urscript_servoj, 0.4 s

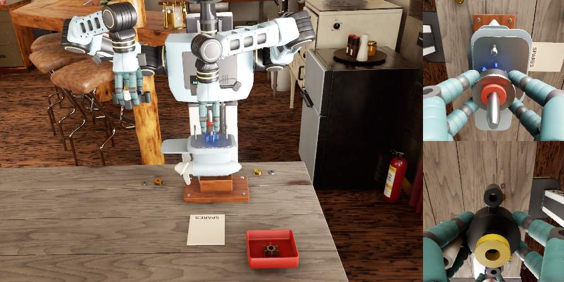R joints 131 47 -103 94 -61 105 49, 446 -219 325, 0 0 -100, -100 1 0, 41, tips 18 -29 131, 19 29 131, -19 28 130, -19 -28 130. L joints 123 12 -106 82 -57 87 64, 459 1 239, 0 1 -100, 100 -1 0, 32, tips 18 24 130, 19 -24 131, -19 -23 131, -19 24 131. Torso joints 654. Base. Camera 1439 32 714, -88 -3 -48, -1 100 -4
servoj([2.2926, 0.8136, -1.8038, 1.6415, -1.0594, 1.8359, 0.8480]) # right
rq_move(161) # right
set_thumb([0.018, -0.029, 0.131]) # right
set_index([0.019, 0.029, 0.131]) # right
set_middle([-0.019, 0.028, 0.130]) # right
set_ring([-0.019, -0.028, 0.130]) # right
servoj([2.1438, 0.2076, -1.8575, 1.4384, -0.9994, 1.5162, 1.1230]) # left
rq_move(182) # left
set_thumb([0.018, 0.024, 0.130]) # left
set_index([0.019, -0.024, 0.131]) # left
set_middle([-0.019, -0.023, 0.131]) # left
set_ring([-0.019, 0.024, 0.131]) # left
set_torso([0.654])
set_base([0.000, 0.000, 0.0000])

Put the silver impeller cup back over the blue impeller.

servoj([2.2934, 0.8137, -1.8034, 1.6421, -1.0591, 1.8363, 0.8485]) # right
rq_move(195) # right
set_thumb([0.018, -0.015, 0.128]) # right
set_index([0.022, 0.006, 0.124]) # right
set_middle([-0.016, 0.005, 0.123]) # right
set_ring([-0.016, -0.005, 0.123]) # right
servoj([2.0963, 0.2150, -1.8911, 1.4909, -1.0429, 1.4427, 1.1494]) # left
rq_move(217) # left
set_thumb([0.018, 0.017, 0.128]) # left
set_index([0.020, -0.014, 0.128]) # left
set_middle([-0.018, -0.013, 0.128]) # left
set_ring([-0.018, 0.014, 0.129]) # left
set_base([0.000, 0.000, 0.0002])
